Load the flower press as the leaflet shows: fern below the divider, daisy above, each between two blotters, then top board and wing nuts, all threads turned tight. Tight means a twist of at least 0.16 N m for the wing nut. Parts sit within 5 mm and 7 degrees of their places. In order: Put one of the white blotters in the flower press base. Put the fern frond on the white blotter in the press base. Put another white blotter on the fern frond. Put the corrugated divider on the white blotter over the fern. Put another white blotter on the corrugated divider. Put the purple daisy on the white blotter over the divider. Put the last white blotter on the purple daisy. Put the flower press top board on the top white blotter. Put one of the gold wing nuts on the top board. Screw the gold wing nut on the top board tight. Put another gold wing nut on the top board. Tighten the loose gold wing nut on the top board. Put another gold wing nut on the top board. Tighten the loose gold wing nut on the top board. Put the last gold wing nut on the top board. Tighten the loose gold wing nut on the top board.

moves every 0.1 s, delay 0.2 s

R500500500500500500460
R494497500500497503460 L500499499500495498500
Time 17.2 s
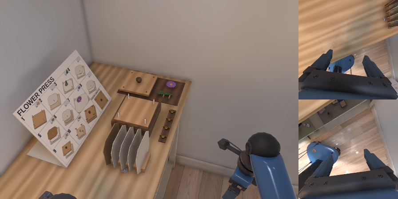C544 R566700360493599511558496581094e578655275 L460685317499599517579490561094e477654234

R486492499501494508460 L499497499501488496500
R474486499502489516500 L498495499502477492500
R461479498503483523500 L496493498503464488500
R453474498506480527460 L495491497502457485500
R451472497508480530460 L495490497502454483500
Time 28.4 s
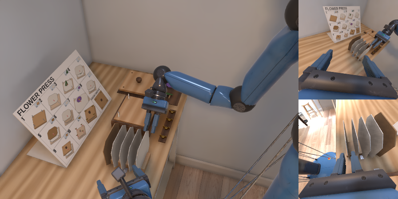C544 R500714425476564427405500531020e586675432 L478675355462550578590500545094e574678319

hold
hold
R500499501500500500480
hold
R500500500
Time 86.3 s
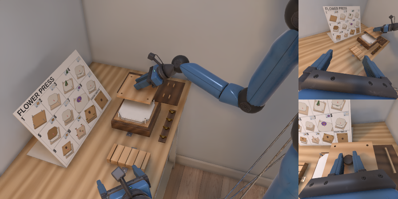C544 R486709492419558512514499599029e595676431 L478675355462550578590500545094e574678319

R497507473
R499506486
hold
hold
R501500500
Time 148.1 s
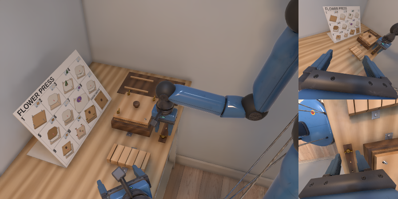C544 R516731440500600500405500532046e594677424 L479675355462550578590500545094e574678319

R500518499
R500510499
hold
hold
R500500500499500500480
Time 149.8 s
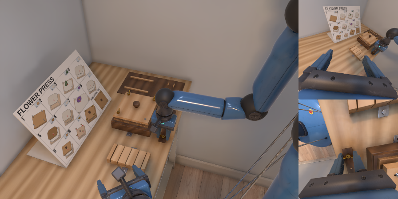C544 R516739440500600500405500532031e594677424 L479675355462550578590500545094e574678319

R500470501502485503500
R498460501504473506500
R496456502505466507500
R493459503505463506500
R485472507504459502500
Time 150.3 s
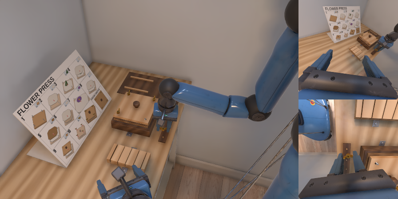C544 R515724441492600503400492503031e597677423 L479675355462550578590500545094e574678319

R478486512504457498500
R474495515503457496500
R472498516503457495500
R474499515503459496500
R478500513502464496500
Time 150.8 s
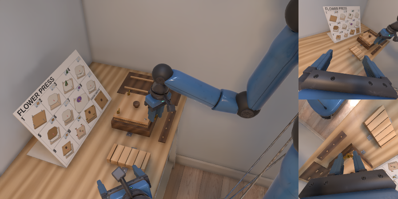C544 R505714446490600502428494431031e588676426 L479675355462550578590500545094e574678319

R486503508501475495500
R493506504500487494500
R497505502499495496500
hold
hold
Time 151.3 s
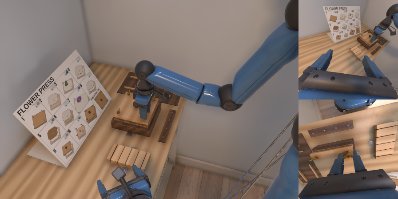C544 R496716451500600500468500405031e573671430 L479675355462550578590500545094e574678319

hold
hold
hold
R500500499
hold
hold
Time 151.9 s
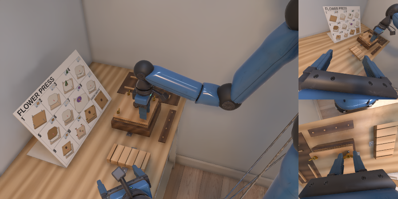C544 R496716451500600500468500405031e572671431 L479675355462550578590500545094e574678319

hold
R502504499
R502507498500499500500
R502507498
R501505499
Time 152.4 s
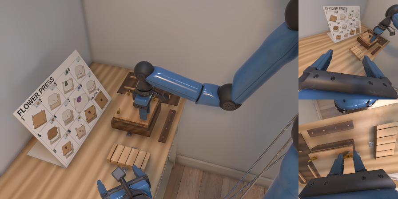C544 R497717451500600500468500405031e573671430 L479675355462550578590500545094e574678319

R500505500
R500504500
R500502500
hold
hold
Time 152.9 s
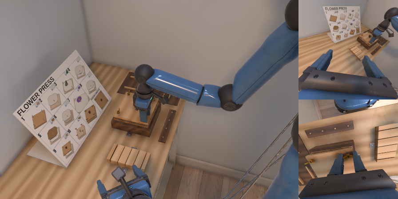C544 R497720450500600500469500405031e573671430 L479675355462550578590500545094e574678319

R500501500500500500517
hold
hold
hold
hold
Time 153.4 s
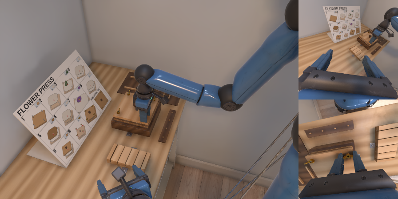C544 R497720451500600500469500405031e573671430 L479675355462550578590500545094e574678319

hold
R505500497
R514500491
R514499484
R506500478
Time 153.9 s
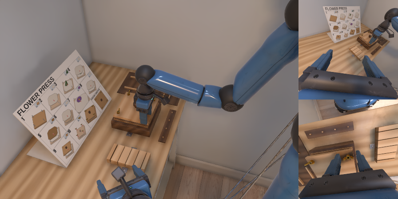C544 R498720449500600500469500405048e574672430 L478675355462550578590500545094e574678319

R497500478
R493500482
R487500490
R480500498
R476500505
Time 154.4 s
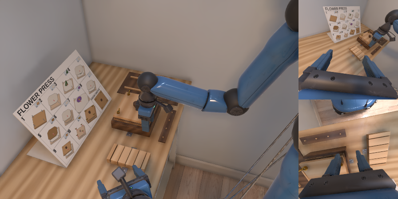C544 R499720439500600500469500405048e578673426 L479675355462550578590500545094e574678319

R475499509500500500500
R482499512
R492500515
R501500516
R506499515
